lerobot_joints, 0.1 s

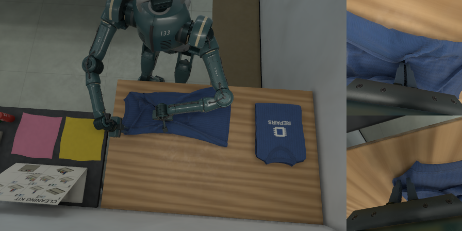R joints 73 9 -80 44 -85 77 -77, 578 -31 797, -11 36 -93, -96 -30 0, 14. L joints 80 41 -94 104 80 -81 81, 441 159 821, 0 -1 -100, 30 -95 1, 3. Torso joints 346. Base. Camera 646 311 2018, -20 -9 -98, -36 93 -1
{"right_j1.pos": 72.8, "right_j2.pos": 9.3, "right_j3.pos": -80.1, "right_j4.pos": 44.2, "right_j5.pos": -85.0, "right_j6.pos": 76.6, "right_j7.pos": -76.7, "right_grip.pos": 12, "left_j1.pos": 79.6, "left_j2.pos": 41.3, "left_j3.pos": -93.6, "left_j4.pos": 103.8, "left_j5.pos": 80.3, "left_j6.pos": -81.0, "left_j7.pos": 80.8, "left_grip.pos": 3, "t1.pos": 346.2, "forward.pos": 0.0, "left.pos": 0.0, "turn_left.pos": 0.0}

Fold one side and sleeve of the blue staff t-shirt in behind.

{"right_j1.pos": 72.6, "right_j2.pos": 9.1, "right_j3.pos": -80.2, "right_j4.pos": 43.8, "right_j5.pos": -85.0, "right_j6.pos": 76.5, "right_j7.pos": -76.9, "right_grip.pos": 12, "left_j1.pos": 78.4, "left_j2.pos": 40.7, "left_j3.pos": -94.1, "left_j4.pos": 102.6, "left_j5.pos": 79.2, "left_j6.pos": -79.9, "left_j7.pos": 80.4, "left_grip.pos": 0, "t1.pos": 346.0, "forward.pos": -0.1, "left.pos": 0.1, "turn_left.pos": 0.0}
